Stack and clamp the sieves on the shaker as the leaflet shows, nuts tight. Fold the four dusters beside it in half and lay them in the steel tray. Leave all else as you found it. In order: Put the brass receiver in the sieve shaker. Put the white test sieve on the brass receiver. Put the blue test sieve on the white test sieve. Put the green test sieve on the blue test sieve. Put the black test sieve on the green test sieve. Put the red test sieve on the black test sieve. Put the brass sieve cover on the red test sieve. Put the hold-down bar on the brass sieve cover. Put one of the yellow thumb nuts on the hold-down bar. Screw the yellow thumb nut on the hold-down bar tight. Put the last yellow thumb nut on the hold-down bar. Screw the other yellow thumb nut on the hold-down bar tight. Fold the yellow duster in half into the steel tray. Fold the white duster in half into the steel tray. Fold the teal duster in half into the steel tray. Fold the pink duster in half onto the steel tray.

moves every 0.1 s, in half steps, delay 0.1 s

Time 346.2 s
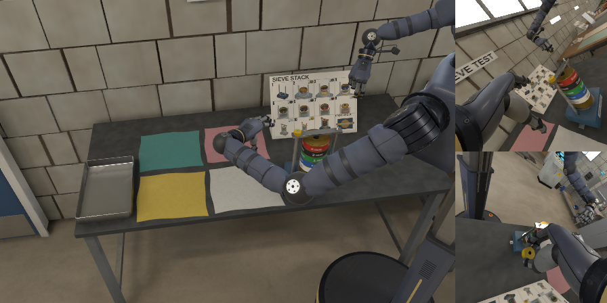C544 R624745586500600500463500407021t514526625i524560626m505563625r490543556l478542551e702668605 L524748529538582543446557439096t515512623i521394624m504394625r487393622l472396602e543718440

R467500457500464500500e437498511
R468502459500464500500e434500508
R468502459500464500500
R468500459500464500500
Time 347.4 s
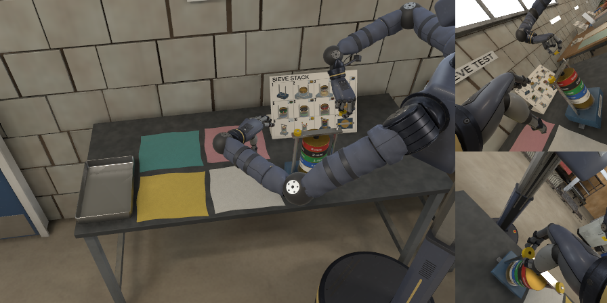C544 R603745559500600500544500410021t514526625i524560626m505563625r490543556l478542551e658670602 L524748529538582543446558439096t515512623i521394624m504394625r487393622l472396602e543718439

R480504475501472501500
R479508471501478501500
R485508481500484500500
R495506494500490500500e481500490
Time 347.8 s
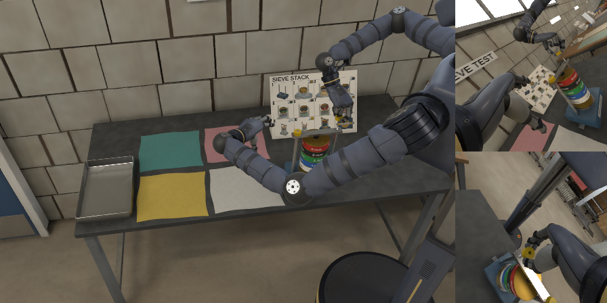C544 R599747554500600500559500419021t514526625i524560626m505563625r490543556l478542551e649672598 L524748529538582543446558439096t515512623i521394624m504394625r487393622l472396602e543718439

R500504500500494500500
hold
hold
hold
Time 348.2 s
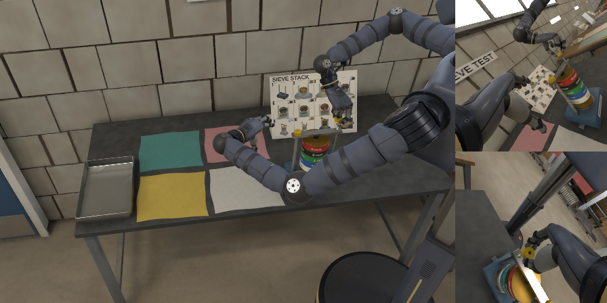C544 R599747554500600500561500421021t514526625i524560626m505563625r490543556l478542551e648671598 L524748529538582543446558439096t515512623i521394624m504394625r487393622l472396602e544718440

hold
R500506497
R502514496
R503518497
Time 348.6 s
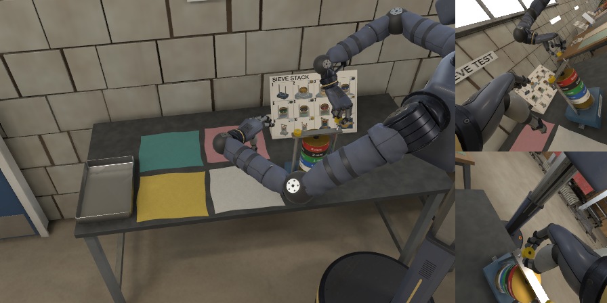C544 R599749553500600500561500421021t514526625i524560626m505563625r490543556l478542551e648672598 L524748529538582543446558439096t515512623i521394624m504394625r487393622l472396602e544718440

R503518500
R501518501
R500516500
R500512500
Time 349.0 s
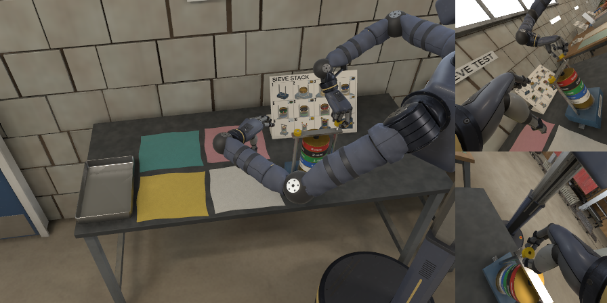C544 R599753553500600500561500421021t514526625i524560626m505563625r490543556l478542551e647675597 L524748529538582543446558439096t515512623i521394624m504394625r487393622l472396602e544718440

R501510499
R501508499
hold
R500504500
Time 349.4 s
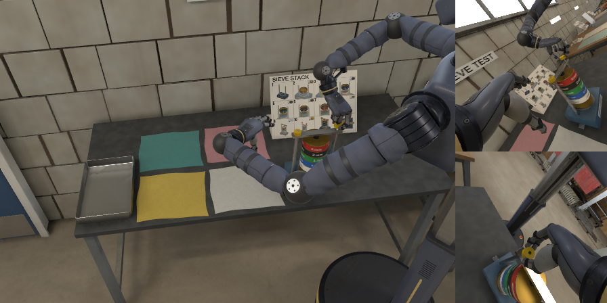C544 R599754553500600500561500421021t514526625i524560626m505563625r490543556l478542551e647676597 L524748529538582543446558439096t515512623i521394624m504394625r487393622l472396602e544718440

hold
R500506500
hold
R500504500
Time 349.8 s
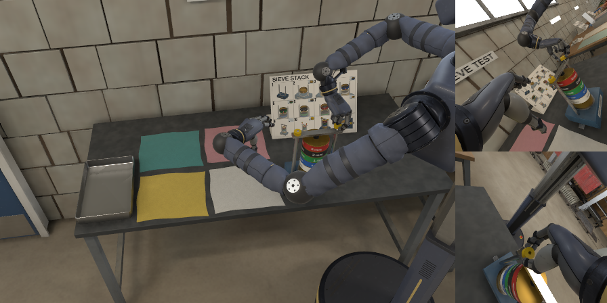C544 R599755553500600500561500421021t515526625i524560626m505563625r490543556l478542551e647676597 L524748529538582543446558439096t515512623i521394624m504394625r487393622l472396602e544718440

R500504500
hold
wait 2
R500502500
R500504500
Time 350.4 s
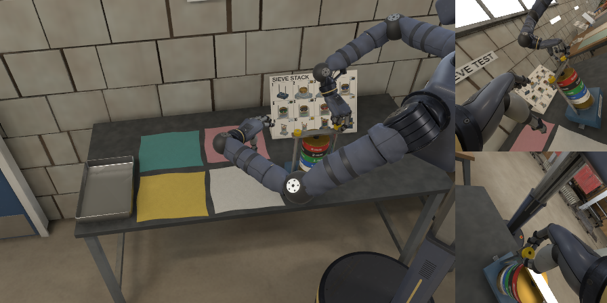C544 R599756553500600500561500421021t515526625i524560626m505563625r490543556l478542551e647677597 L524748529538582543446558439096t515512623i521394624m504394625r487393622l472396602e544718440

R500506500e497494500
R500506500e497494500
R499504499e500500500
R500504497
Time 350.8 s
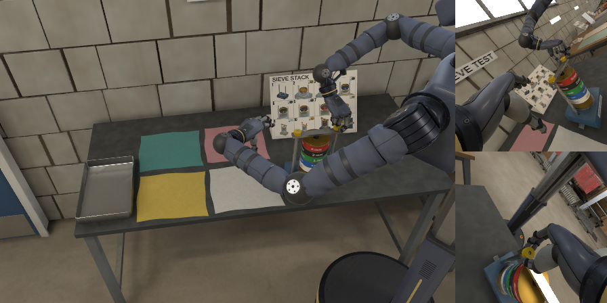C544 R599757553500600500561500421021t515526625i524560626m505563625r490543556l478542551e647676597 L524748529538582543446557439096t515512623i521394624m504394625r487393622l472396602e543718440

hold
R499504499
hold
hold
hold
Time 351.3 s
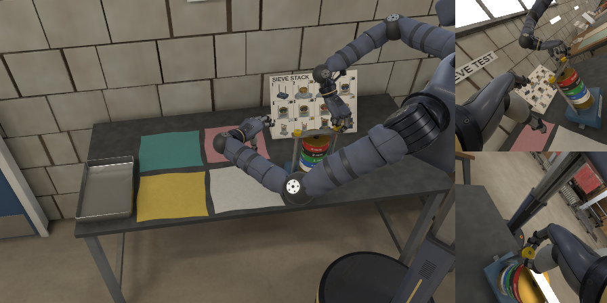C544 R599758553500600500561500421021t515525625i524560625m505562625r490543556l478542551e646677597 L524748529538582543446557439096t515512623i521394624m504394625r487393622l472396602e543718440

R500504500500508500500 L500500500
R500504500500516500500
R499504499500524500500
R499504499500530500500
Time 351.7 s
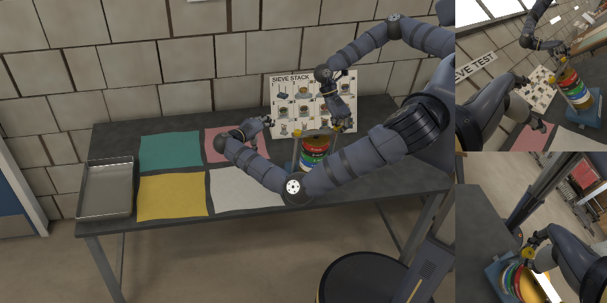C544 R599758553500600500555500416021t515525625i524560625m505562625r490543556l478542551e648677597 L524748529538582543446558439096t515512623i521394624m504394625r487393622l472396602e543718439

R499504501500538500500
R499504501500542500500e532496514
R499502501500544500500
R499504501500544500500
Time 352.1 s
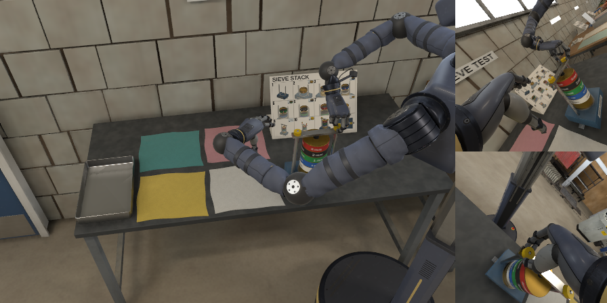C544 R599758553500600501525500403021t514525624i524560625m505563625r490543556l478542551e655676601 L524748529538582543446558439096t515512623i521394624m504394625r487393622l472396602e543718439

R499504501499544501500
R499502501499544501500
R499504501500544500500e531490510
R499504501500546500500
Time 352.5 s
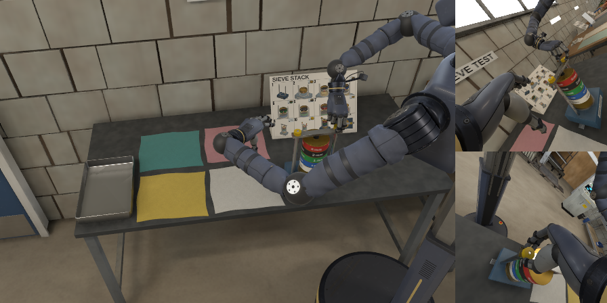C544 R599758553500600500492500400021t514525624i524560625m505563625r490543556l478542551e663676604 L524748529538582543446558439096t515512623i521394624m504394625r487393622l472396602e543718439

R499502501500546500500
R500502503500544500500
R500504503500544500500
R500504503500544500500e518476505
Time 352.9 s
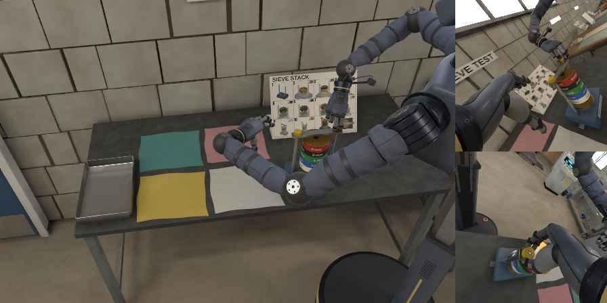C544 R599758553500600500460500409021t514526624i524560625m505563625r490543556l478542551e669673605 L524748529538582543446558439096t515512623i521394624m504394625r487393622l472396602e543718440

R500502503500544500500
R500504503500544500500e511472503
R500504503500544500500e511480503
R503504503500544500500e517498504
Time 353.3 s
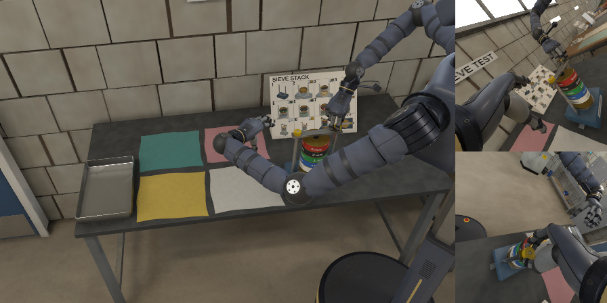C544 R599758553500600500432500427021t514526624i524560625m505563625r490543556l478542551e671667606 L524748529538582543446558439096t515512623i521394624m504394625r487393622l472396602e544718440

R501504501500544500500e531524504 Le499502499
R501504501500544500500
R503504503500544500500t504516496
R503504503500546500500
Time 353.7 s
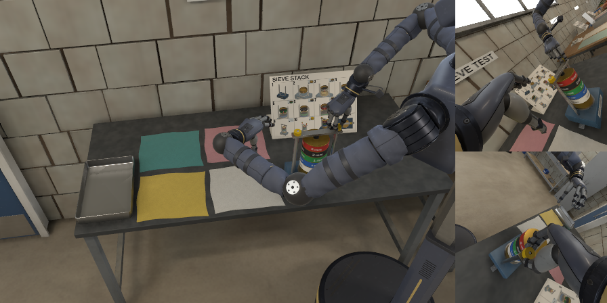C544 R599758553500600500412500452021t514526624i524560625m505563625r490543556l478542551e678674607 L524748529538582543446558439096t515512623i521394624m504394625r487393622l472396602e543719439

R503504503501546499500
R503504503501544499500
R503502503500544500500
R503502503500546500500
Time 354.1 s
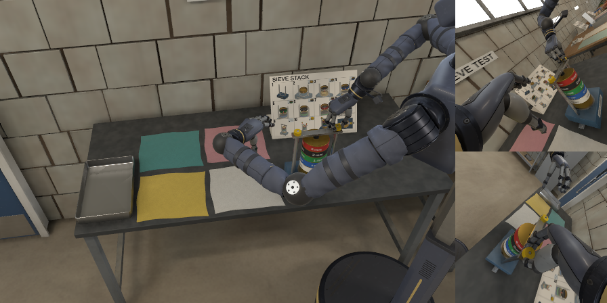C544 R598758553500600500401500484021t515526624i524560626m505563625r490543556l478542551e683685605 L524748529538582543446558439096t515512623i521394624m504394625r487393622l472396602e543719439

R504504502500546500500
R504502502500544500500
R503502500501544499500
R503504500501546499500
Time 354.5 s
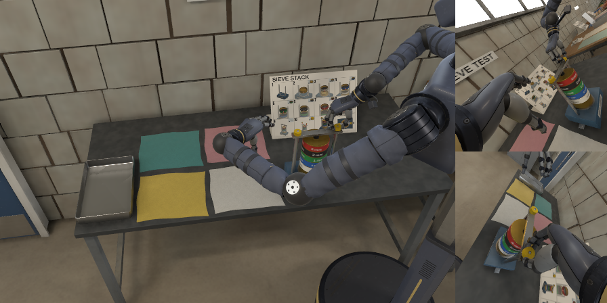C544 R598758554500600500402500517021t515526624i524561626m505563625r490543556l478542551e682693603 L524748529538582543446558439096t515512623i521394624m504394625r487393622l472396602e543719439

R504502502500546500500
R504502502500544500500e474526486
R503504500501540499500t502514497
R503502500501534499500
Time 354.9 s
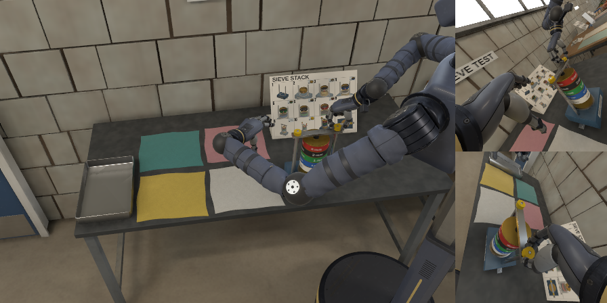C544 R598758554499600499411500545021t515526624i524561626m505563625r490543556l478542551e679698601 L524748529538582543446558439096t515512623i521394624m504394625r487393622l472396602e543718439

R504502499501526499500
R504502499500520497500
R504502499499512499500
hold
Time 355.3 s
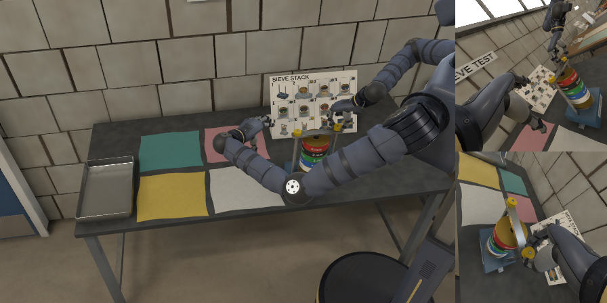C544 R598758554500600500420500560021t515526625i524561626m505563625r490543556l478542551e674703598 L524748529538582543446558439096t515512623i521394624m504394625r487393622l472396602e543718439

hold
Rt501511498i498493498m500495498
Rt500504499i499497499m500498499
Rt500499500i500501500m500501500
Rt500498500i500502500m500502500
Rt500496500i500503500m500503500
Rt500495500i500504500m500504500
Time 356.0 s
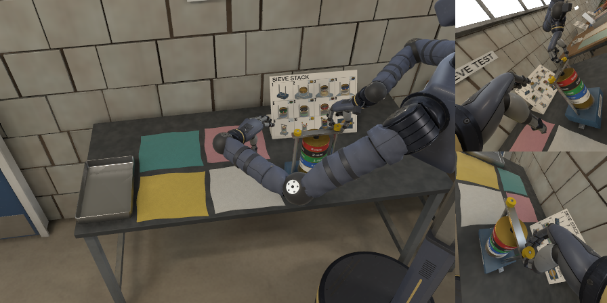C544 R599758554500600499420500561025t514525625i524564626m506566625r490543556l478542551e674703598 L524748529538582543446558439096t515512623i521394624m504394625r487393622l472396602e543718439

R501502501t500489500i500515499m500512500r500498504l500499504
Rt501493500i500516499r500499504l500499503
Ri499511499m501507500r500498507l501498506
Ri499502500l501499503
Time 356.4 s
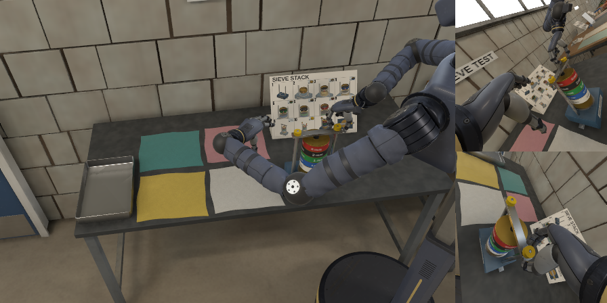C544 R599758554500600499420500561047t515516625i524578625m506577625r490541559l478541554e674703598 L524748529538582543446558439096t515512623i521394624m504394625r487393622l472396602e543718439

Rr500500504l500500503
R501498499i500498500r500500502l500500502
R504496496500498500500t500501500r500500502
R503498497500488500500r500500502
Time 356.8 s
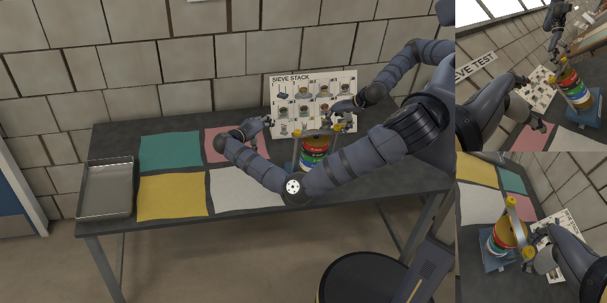C544 R599758554500600499420500560047t515516625i523578625m507577625r490541564l478540558e674703598 L524748529538582543446558439096t515512623i521394624m504394625r487393622l472396602e543718439

R501500499500474500500r500500502l501500501
R500500500500460500500e526468517
R500498500500448500500
R500498500500436500500l500499501
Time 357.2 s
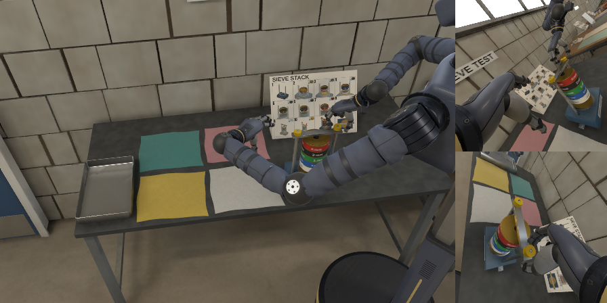C544 R599758553500600500408500540046t515516625i524577625m507577625r490541566l479540559e679697601 L524748529538582543446558439096t515512623i521394624m504394625r487393622l472396602e543718439

R501500499499428501500e533446519
R500500500499426501500
R500500500500426500500
R500500500500428500500
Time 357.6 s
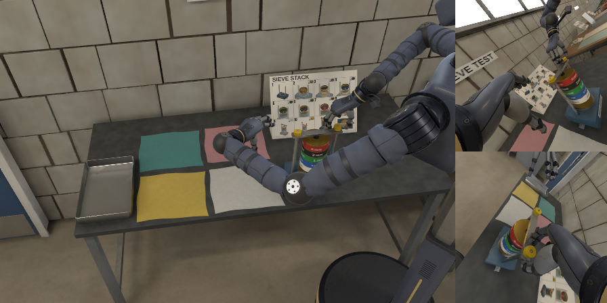C544 R599758553501600501401501487046t515516625i524577625m507577625r490541566l478539560e683685605 L524748529538582543446558439096t515512623i521394624m504394625r487393622l472396602e543718439

R500498500497432500500e464418511
R499498501497440500500
R497498503500448500500
R497498503500452500500e477482499
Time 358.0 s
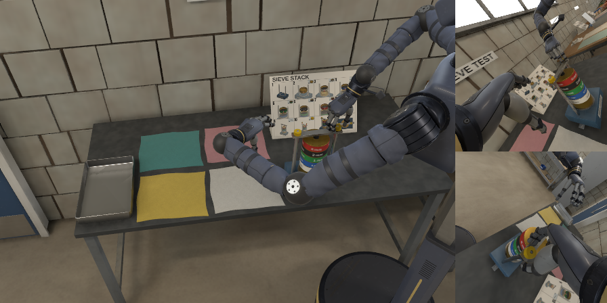C544 R600758553500600500419500442046t515516625i524577625m507577625r490541566l478539560e674668606 L524748529538582543446558439096t515512623i521394624m504394625r487393622l472396602e543718439

R499500501500448500500e504542499
R504502499499440499500
R503500500499432501500
R499498499499426501500
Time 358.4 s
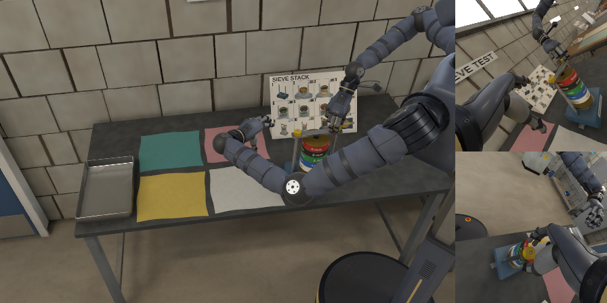C544 R600758554501600500450501413046t515516625i524577625m507577625r490541566l478539560e673677606 L524748529538582543446557439096t515512623i521394624m504394625r487393622l472396602e543718439

R499500499500424500500
R499500499500424500500
R499500499500426500500e439504483
R500500500500426500500
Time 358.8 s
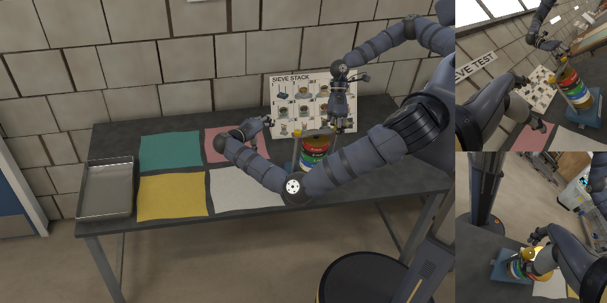C544 R599758553500600500505500400046t515516625i524577625m507577625r490541566l478539560e661681602 L524748529538582543446558439096t515512623i521394624m504394625r487393622l472396602e543718439

R500500500501430499500
R500500500501442499500
R500500500501456501500e461496484
R500500500501470501500
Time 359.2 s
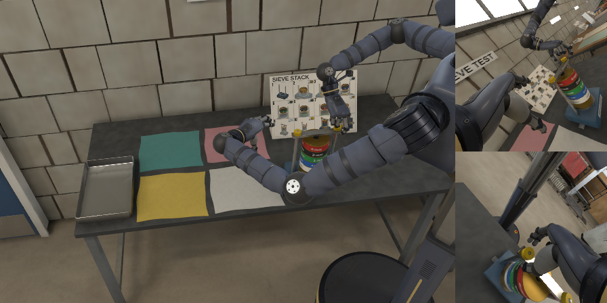C544 R599758553500600500551500414046t515516625i524577625m507577625r490541566l478539560e650681598 L524748529538582543446557439096t515512623i521394624m504394625r487393622l472396602e543718439

R501500501501482499500
hold
R500500500500498500500
hold
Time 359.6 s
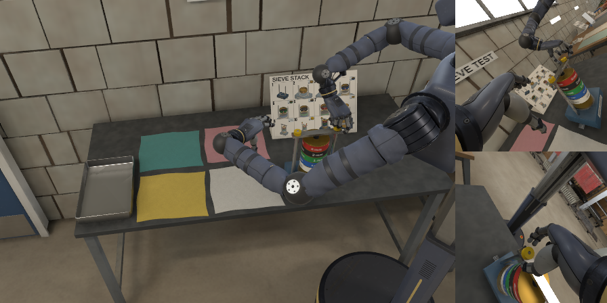C544 R599758553500600500561500421046t515516625i524577625m507577625r490541566l478539560e648681597 L524748529538582543446558439096t515512623i521394624m504394625r487393622l472396602e543718439

hold
Rt500505500i500496500m500495500
hold
Rt500505500i500496500m500495500
Rt500504500i500496500m500495500
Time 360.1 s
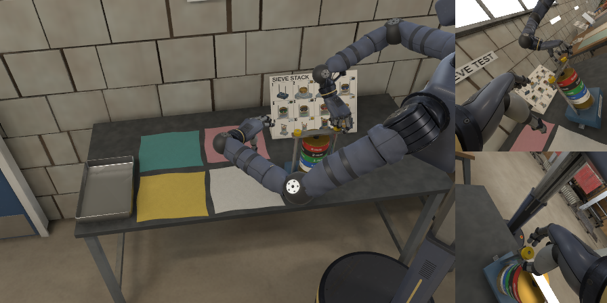C544 R599758553500600500561500421040t515520625i524575625m507574625r490541566l478539560e648681597 L524748529538582543446558439096t515512623i521394624m504394625r487393622l472396602e543718439

Rt500504500i500496500m500495500
Rt500504500i500496500m500495500
Rt500505500i500496500m500495500
Rt499500500i500496500m500495500
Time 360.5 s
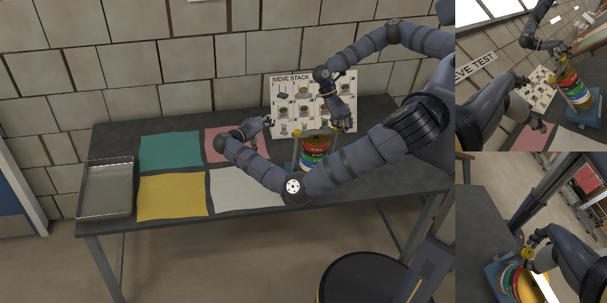C544 R599758553500600500561500421030t515524625i524570625m506567625r490541566l478539560e648681597 L524748529538582543446558439096t515512623i521394624m504394625r487393622l472396602e543718439

Ri500496500m500495500
Ri500496500m500495500
Ri500496501m500497500
Ri500496501m500500499
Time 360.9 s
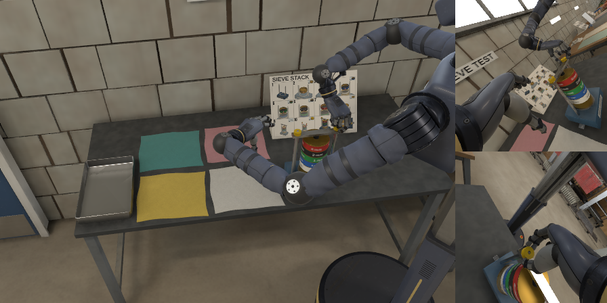C544 R599758553500600500561500421025t515523625i524565625m507563626r490541566l478539560e648681597 L524748529538582543446558439096t515512623i521394624m504394625r487393622l472396602e543718439

Ri500495500
Rm500501500
Rt501510498i500495498m500495499r500500499l501501499
Rt501518496i499492497m499492498r500500497l501501498
Rt502523494i498489496m499489496l501500497
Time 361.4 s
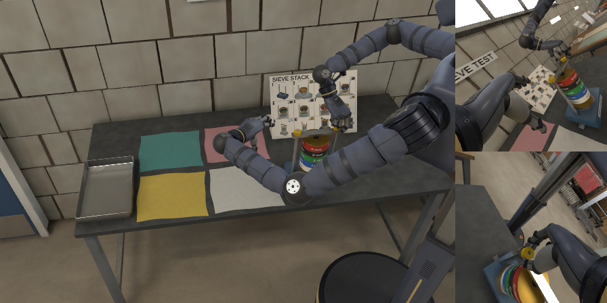C544 R599758553500600500561500421024t515523625i524562626m507563625r490541566l479539559e648681597 L524748529538582543446558439096t515512623i521394624m504394625r487393622l472396602e543718439

Rt502522494r500500497l501500497
Rt502519495m500492497r500500497
Rt501515496i498491497m500494497l501500498
Rr500500497l500500498
Rl500500498
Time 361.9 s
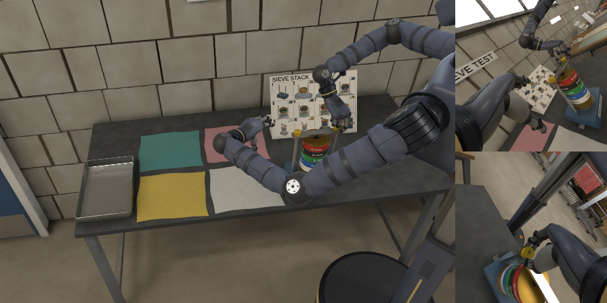C544 R599758553500600500561500421021t515525624i523562626m506561625r490540561l479539555e648681597 L524748529538582543446558439096t515512623i521394624m504394625r487393622l472396602e543718439

Rr500501497l500500498
R501500501500504500500
R500500500500512500500m500493498r500501497l500501498
R500500500500522500500
R500500500500532500500
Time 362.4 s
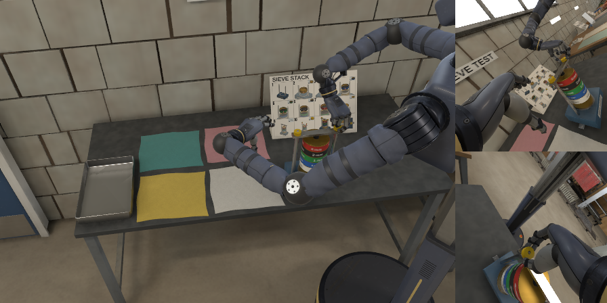C544 R599758553500600500556500417021t514525624i523562626m506561625r490541558l479540552e650682598 L524748529538582543446558439096t515512623i521394624m504394625r487393622l472396602e543718439

R500500500500540500500t503515496r500501499l500501499e532498514
R500500500500548500500
R500500500500552500500
R500500500500552500500t504518495i499490497m499492496r499501499l500501500e544494517
